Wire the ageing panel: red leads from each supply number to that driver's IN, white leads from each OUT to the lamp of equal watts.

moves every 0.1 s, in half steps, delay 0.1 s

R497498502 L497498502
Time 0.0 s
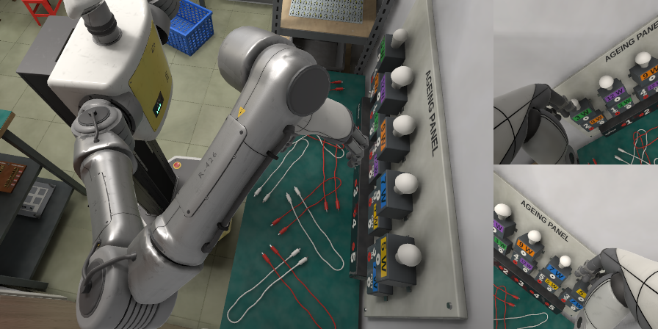C564 R530619318500600500599500489104t509490633i525612635m507613635r489613631e459607258 L550619432500600500401500511104t509510633i525388635m506387635r489387631e499605513

Li499500500m500502500
Li497500500m499521498r499511501
Li494500500m498547484r499545493
Li493500500m500559458r500564468
Lm501543453r501555443
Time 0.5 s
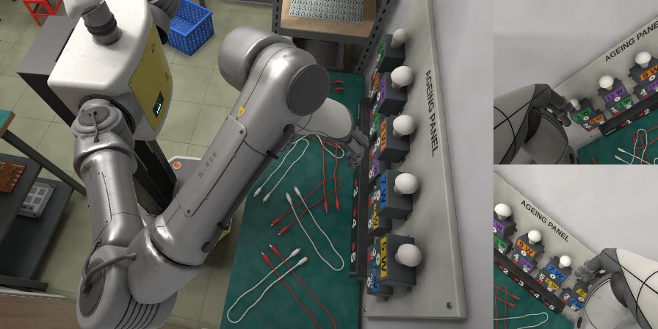C564 R530619318500600500599500489104t509490633i525612635m507613635r489613631e459607258 L550619432500600500401500511089t509510633i521388635m505422627r488416630e499605513

Li497500500m502519465r502526448
hold
Lm500501493
Lm500500495
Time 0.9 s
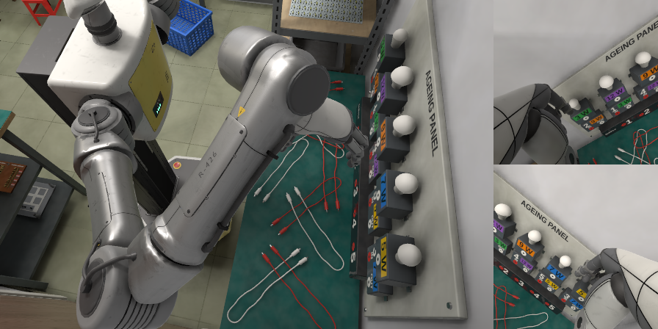C564 R530619318500600500599500489104t509490633i525612635m507613635r489613631e459607258 L550619432500600500401500511074t509510633i516388634m507453584r489456572e499605513

Ri499500500m500498500
Ri497500500m499479498r500489501
Ri494500500m498453484r499455493
Ri493500499m500441458r499436468
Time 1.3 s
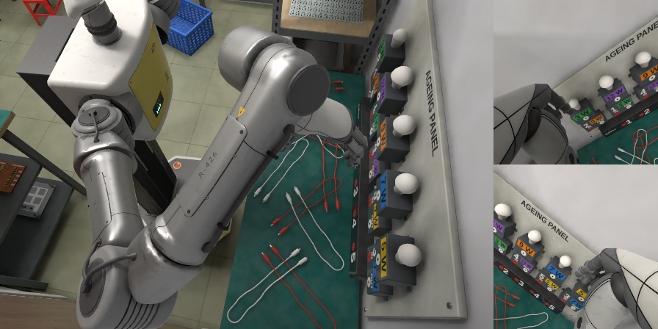C564 R530619318500600500599500489095t509490633i522612635m505590632r488598632e459607258 L550619432500600500401500511074t509510633i516388634m506453580r489456572e499605513

Rm501457453r500445443
Rm502481465r501474448
Rm501496486r501494475
Rm500498493r501499493
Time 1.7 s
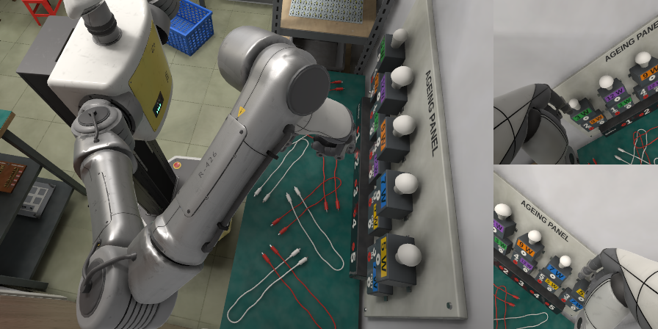C564 R530619318500600500599500489074t509490633i517612634m506548586r488543576e459607258 L550619432500600500401500511074t509510633i516388634m506453580r489456572e499605513

Rm500500495r501500497
Rm500500496
hold
Rr500500499
hold
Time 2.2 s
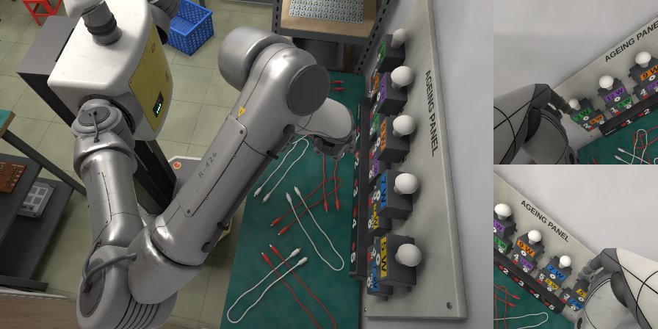C564 R530619318500600500599500489074t509490633i517612634m507547580r490543571e459607258 L550619432500600500401500511074t509510633i516388634m506453580r489456572e499605513

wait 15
R498502504503500501500
R497508514507498503500
R495514526512496504500
R492522540520496506500
R489530554528496511500
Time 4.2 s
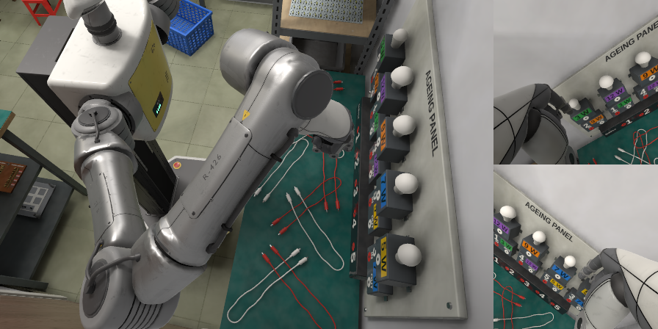C564 R530620321498600505599503490074t509490633i517612634m507547580r490543571e460608258 L550619432500600500401500511074t509510633i516388634m506453580r489456572e499605513

R484536566537496517500
R478538575544498522500
R472536583550498528500
R463528589559500534500
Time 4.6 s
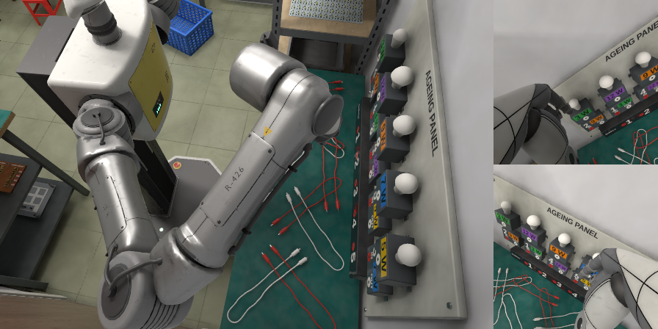C564 R526629338484592534598519496074t509490633i517612634m507547580r490543571e465617257 L550619432500600500401500511074t509510633i516388634m506453580r489456572e499605513

R457518590567504543500
R453506588571508555500
R455490579575512564500
R461474566578516574500
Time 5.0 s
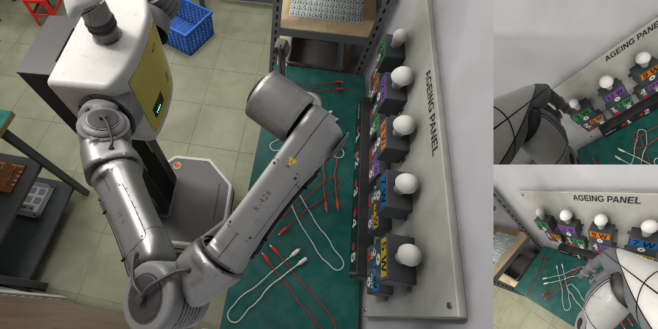C564 R517631357462562569588546507074t509490633i517612634m507547580r490543571e468628256 L550619432500600500401500511074t509510633i516388634m506453580r489456572e499605513

R472458546580518584500
R490448522582520598500
R514448496582520609500
R538458467581518619500
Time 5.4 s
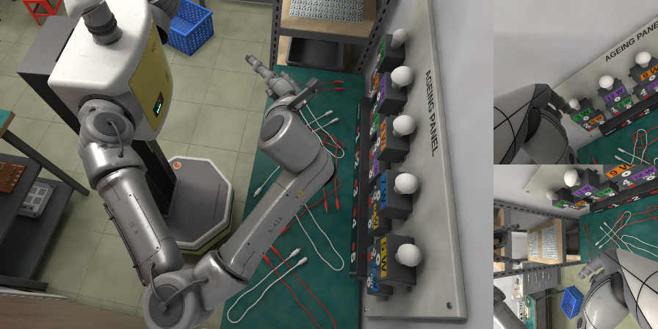C564 R512618368462475589543581540074t509490633i517612634m507547580r490543571e467654255 L550619432500600500401500511074t509510633i516388634m506453580r489456572e499605513

R560476442581514627500
R580504420580510634500
R594542402582506640500
R597584391583500642500
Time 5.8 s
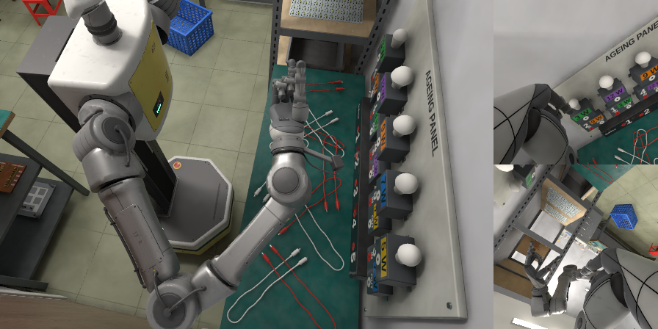C564 R530613352527422557477552582074t509490633i517612634m507547580r490543571e456680256 L550619432500600500401500511074t509510633i516388634m506453580r489456572e499605513

R587624390585496641500
R568662397586492640500
R543692410590488637500
R511710427593486631500
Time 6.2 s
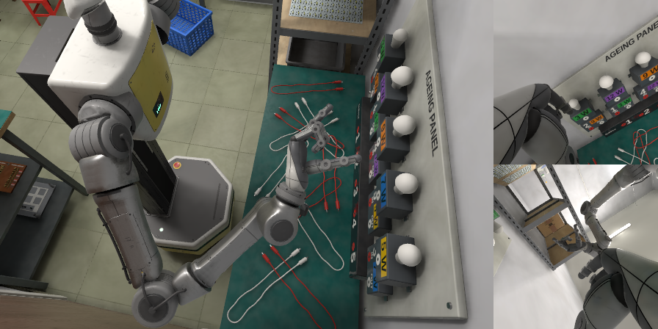C564 R549639330587457523462470588074t509490633i517612634m507547580r490543571e441697260 L550619432500600500401500511074t509510633i516388634m506453580r489456572e499605513

R477718448595486627500
R447714472594486621500
R420702493594486614500e378546542
R398684514593486609500e380538549
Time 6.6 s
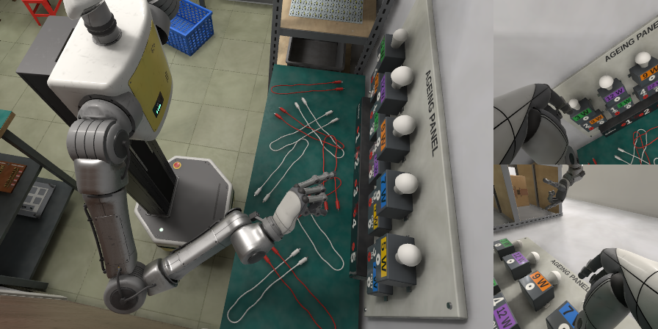C564 R544694319585537536527409530074t509490633i517612634m507547580r490543571e408714270 L550619432500600500401500511074t509510633i516388634m506453580r489456572e499605513

R382660533591486601500e384530555
R372634548589486595500e389520557
R369608558588488589500e396512557 L498500501
R369580562584488582500e405504556
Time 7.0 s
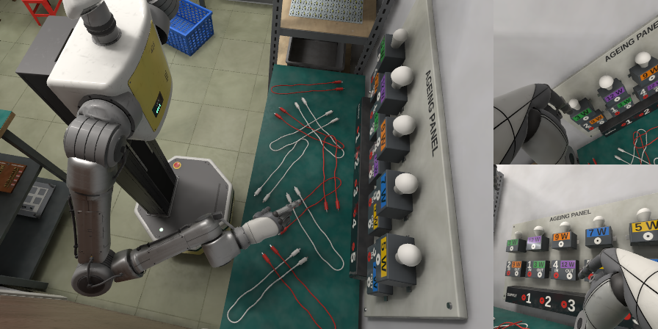C564 R516728328544547577584450482074t509490633i517612634m507547580r490543571e383719282 L550619432500600500401500511074t509510633i516388634m506453580r489456572e499605513

R376558565577488575500e415498553
R387536560572488566500e425494546
R400518555564488557500e436490542
R415506548556488548500e448488537
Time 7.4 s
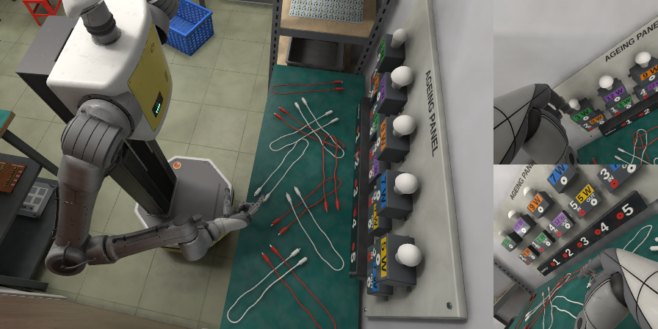C564 R492737341522516596597507477074t509490633i517612634m507547580r490543571e368718291 L550619432500600500401500511074t509510633i516388634m506453580r489456572e499605513

R428498540546490540500e458488531
R443494530538492531500e465490524
R459494521528494523500e477492516
R473494514518496515500e487496510
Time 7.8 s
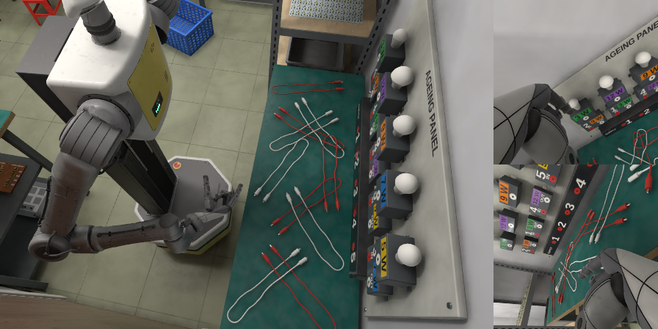C564 R474736351516483597589545494074t509490633i517612634m507547580r490543571e356715300 L550619432500600500401500511074t509510633i516388634m506453580r489456572e499605513

R485496507510496508500e496498505
Re502500499
hold
hold
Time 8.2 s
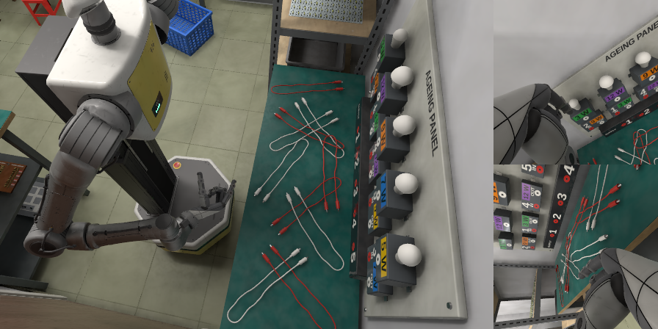C564 R472735353515477596587550499074t509490633i517612634m507547580r490543571e355714301 L550619432500600500401500511074t509510633i516388634m506453580r489456572e499605513

hold
R498498501
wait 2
B500499496
B499496486
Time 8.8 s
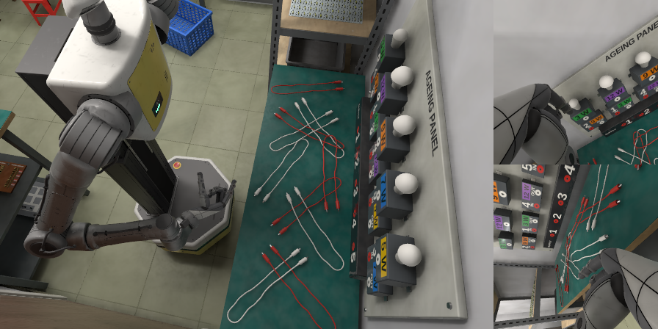C564 R472735353515477596587550499074t509490633i517612634m507547580r490543571e355715301 L550619432500600500401500511074t509510633i516388634m506453580r489456572e499605513

B498492474
B496488462
B495485451
B495482442
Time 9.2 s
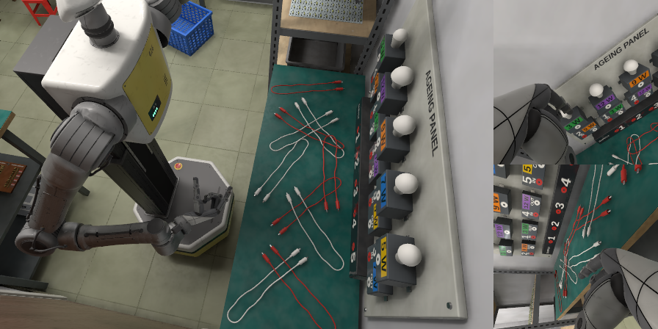C564 R466735343523478595586550491074t509490633i517612634m507547580r490543571e342715302 L551619415500600500402500521074t509510633i516388634m506453580r489456572e509605497

B494480434
B493478429
B493477425
B493477424
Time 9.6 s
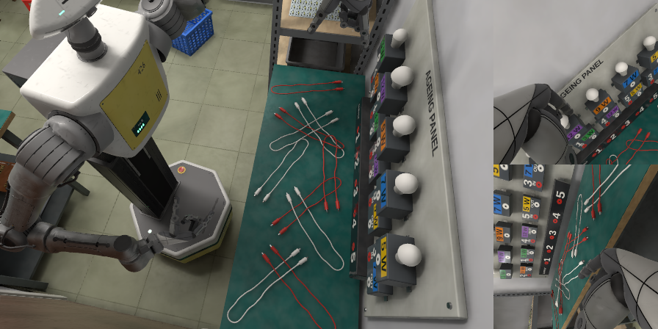C564 R449735323542478588582550473074t509490633i517612634m507547580r490543571e319714308 L547619376500600500408500540074t509510633i516388634m506453580r489456572e523605463

B492477424
B493478427
B494479433
B494482441
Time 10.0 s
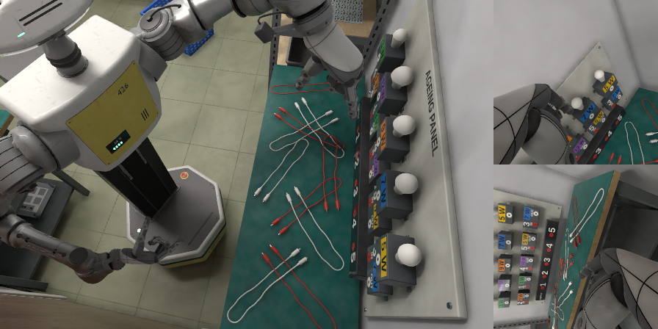C564 R428735306559477578575550457074t509490633i517612634m507547580r490543571e301714317 L535619339500600500418500558074t509510633i516388634m506453580r489456572e529605434

B495484449
B496488458
B498491471
B499495483
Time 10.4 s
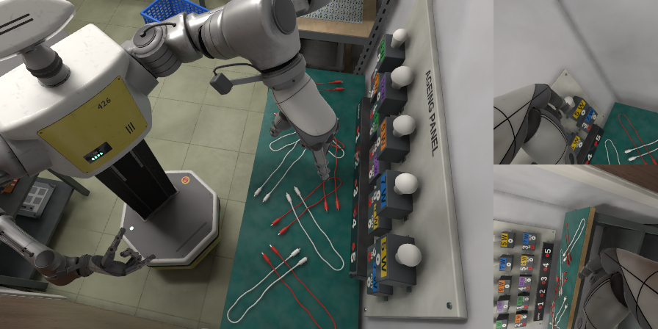C564 R409735296571477566567550445074t509490633i517612634m507547580r490543571e285714329 L519619310500600501429500571074t509510633i516388634m506453580r489456572e530605404

hold
hold
hold
hold
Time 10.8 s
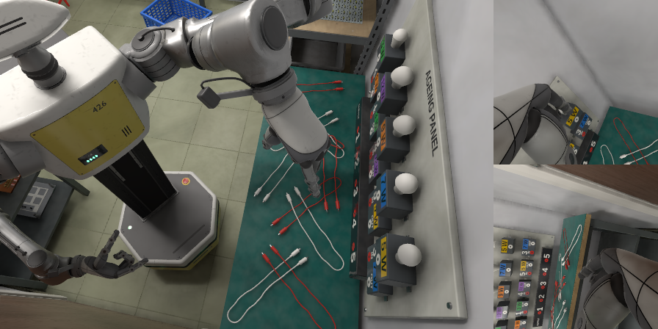C564 R407735296572477565566550444074t509490633i517612634m507547580r490543571e284715330 L518619307500600500431500572074t509510633i516388634m506453580r489456572e530605402

hold
hold
hold
hold
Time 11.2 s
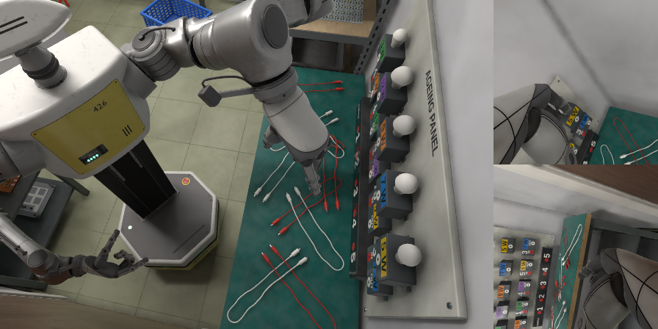C564 R407735296572477565566550444074t509490633i517612634m507547580r490543571e284715330 L518619307500600500431500572074t509510633i516388634m506453580r489456572e530605402

hold
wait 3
L501510506498498501500t501497501i500505501
L507528512496496500500t501493501i500509501
L516554518492490503500t502490501i500511501
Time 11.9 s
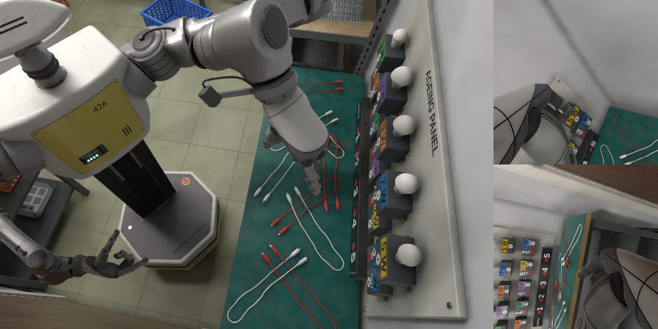C564 R407735296572477565566550444074t509490633i517612634m507547580r490543571e284715330 L518621308500600499430500571071t509509633i516391635m506453580r489456572e531607404

L525574525489486505500t502489500i500511500
L530588529485486507500t502491499i500510498
L531594530485484507500t502491498i500511495
L528594530485484507500t502491495i500510492
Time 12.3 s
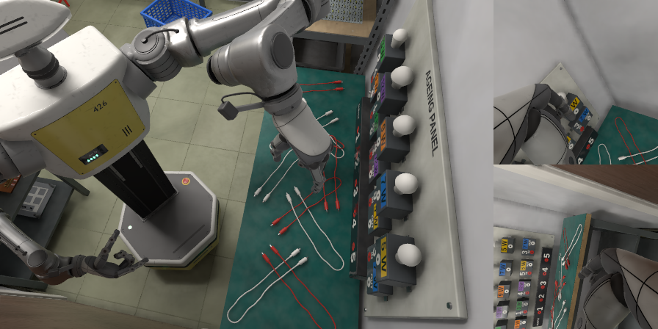C564 R407735296572477565566550444074t509490633i517612634m507547580r490543571e284715330 L523635312497600492424503565052t511497634i516404635m506453580r489456572e532614414

L527594528486484504500t503490492i500510490
L527594528486484504500t502490490i500510493
L528596530485484507500t502490493i500510496e486534558
L528596530485484507500t502490496i501510499
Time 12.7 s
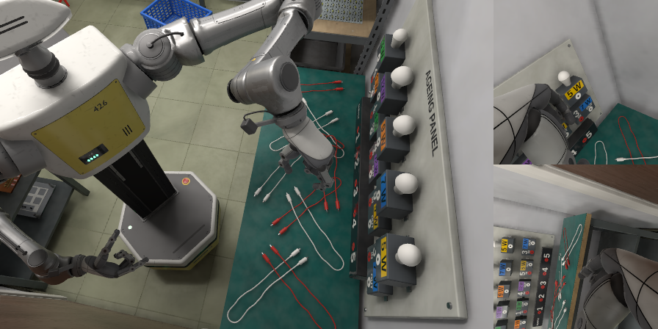C564 R407735296572477565566550444074t509490633i517612634m507547580r490543571e284715330 L531659318494598479416506553031t514483624i517419624m506453580r489456572e530626431

L528594530484482505500i501505500
L527596528484482505500t501495500i501505500
L528596527487484506500t501497500i501505500
L530594529487484506500t501496500i500504500
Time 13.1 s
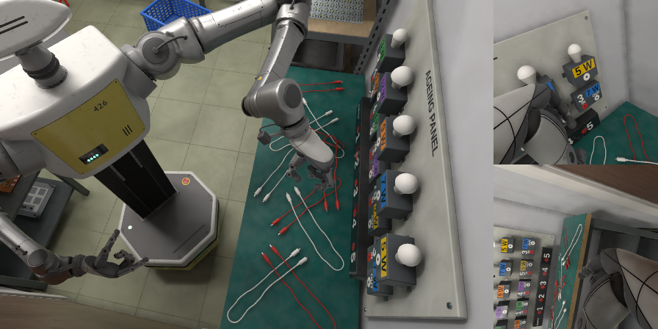C564 R407735296572478565566550444074t509490633i517612634m507547580r490543571e284715330 L537680324493594467409507541019t516475622i518427624m507453580r489456572e527634441

L528596530484484505500t501496500
L527596528484484505500t501495500e489542523
L527596528486484504500t500498499i500503499r500500499
L528594527486482504500t500495499i501507498m500500498r500500497
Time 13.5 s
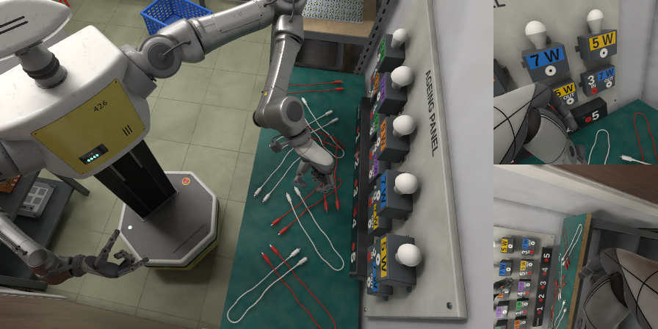C564 R407735296572478565566550444074t509490633i517612634m507547580r490543571e284715330 L543699329493591458405507531013t516470622i518430624m507453580r489456572e525641446

L528596527484482505500t500499500i500501500m500500501r500500499
L527596528484484505500m500500501
L527596528484484505500
L527594528486484504500r500500501e481570512
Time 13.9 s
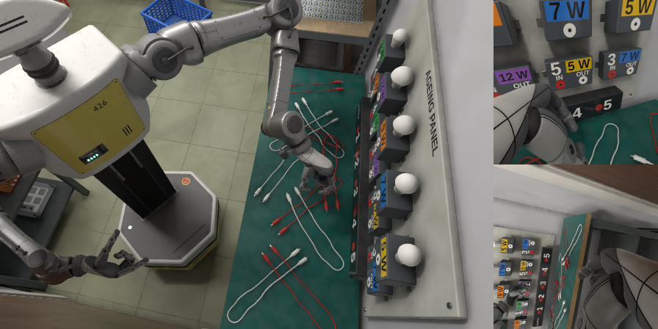C564 R407735296572478565566550444074t509490633i517612634m507547580r490543571e284714330 L550720334495585448402506518009t517468622i518432623m507453580r489456570e523655450

L527594528487484506500i500499500e477574509
L532590529487484506500e474572511
L538584535486484504500
L543572539488486503500e458578516
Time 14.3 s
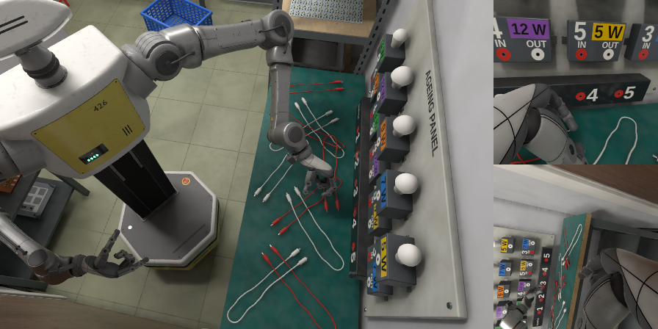C564 R407735296572478565566550444074t509490633i517612634m507547580r490543571e284715330 L558743341499578438400502504010t517468622i518430624m507453580r489456571e516674453

L545560543492490503500e454576517
L537540533494492501500e461558513
L524522523e475536506
L511508510e489516502
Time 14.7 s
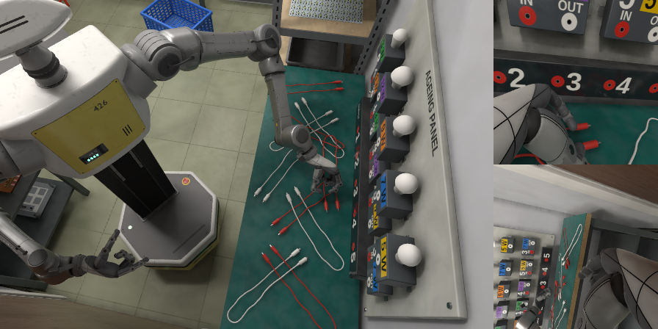C564 R407735296572478565566550444074t509490633i517612634m507547580r490543571e284715330 L567755349501574433400499498010t517468622i518430624m507453580r489456571e508687456

L501500502499498498500e497506499
Le500502500
hold
hold
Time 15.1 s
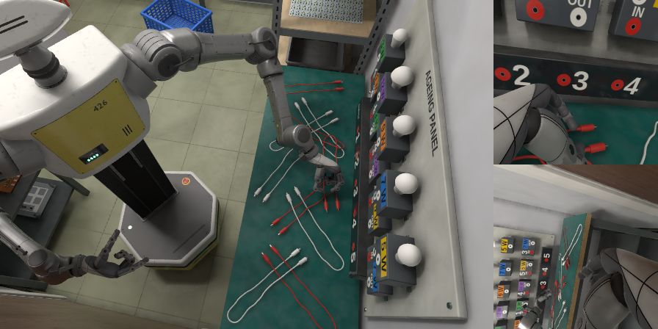C564 R407735296572477565566550444074t509490633i517612634m507547580r490543571e284715330 L568756349502574433400500497010t517468622i518430624m507453580r489456571e508687456

hold
L497496499
L496494500
hold
L497496499
